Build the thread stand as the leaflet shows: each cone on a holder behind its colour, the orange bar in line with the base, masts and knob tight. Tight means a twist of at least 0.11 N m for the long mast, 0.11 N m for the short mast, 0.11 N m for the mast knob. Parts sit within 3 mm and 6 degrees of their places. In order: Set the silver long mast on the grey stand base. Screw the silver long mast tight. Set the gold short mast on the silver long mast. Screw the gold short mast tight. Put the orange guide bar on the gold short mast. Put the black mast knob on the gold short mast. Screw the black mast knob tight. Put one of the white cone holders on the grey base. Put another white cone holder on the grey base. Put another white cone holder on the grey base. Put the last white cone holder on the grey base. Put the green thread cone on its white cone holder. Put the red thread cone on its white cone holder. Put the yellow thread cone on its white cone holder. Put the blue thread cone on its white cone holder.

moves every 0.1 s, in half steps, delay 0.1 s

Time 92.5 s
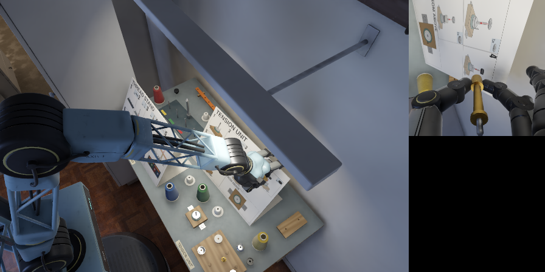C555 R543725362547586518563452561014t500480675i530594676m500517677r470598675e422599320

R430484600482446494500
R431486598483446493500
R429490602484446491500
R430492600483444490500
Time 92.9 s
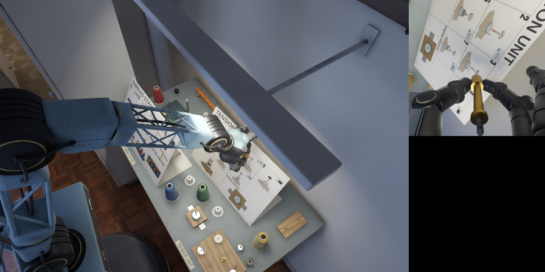C555 R526722386543586526526460588014t500480675i530594676m500517677r470598676e414596320

R432496601483444490500
R435500603485446489500
R436502602485446489500
R434502601484446488500
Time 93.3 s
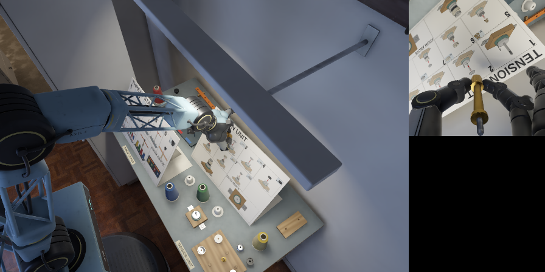C555 R512722407539586532485472595014t500480675i530594676m500517677r470598676e412597323

R433502602485446487500
R432502604485446487500
R435502603485444487500
R438506603485444487500
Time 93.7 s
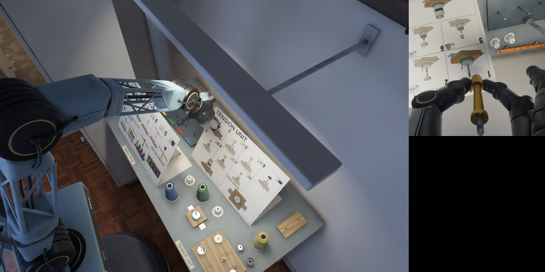C555 R499722427535587536451484586014t500480675i530594676m500517677r470598676e413598328

R441506605484446488500e518520547
R444508608480446490500
R449510611475446494500
R454514608471448499500
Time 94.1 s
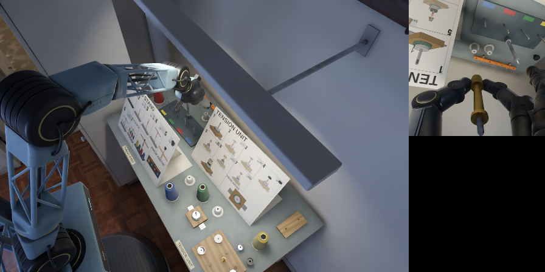C555 R486724452526590534417502556014t500480675i530594676m500517677r470598676e419604341

R458514605470452503500
R460514599470456508500e545568592
R464514590467460511500e527576606
R466516581468464514500e512582613
